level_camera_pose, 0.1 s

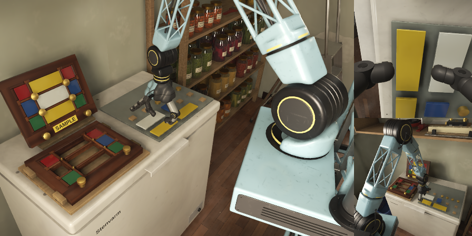R -42 724 998, -2 100 1, -81 -2 58, 47, tips 0 -36 158, 30 121 161, 0 34 161, -30 124 157. Base. Camera 1649, 2 58 81, 100 -4 0
R490681499498600501419498558047t500500500i500500500m500500500r500500500 B500500500

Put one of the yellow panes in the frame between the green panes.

R494685504497600501420497561047i500503497
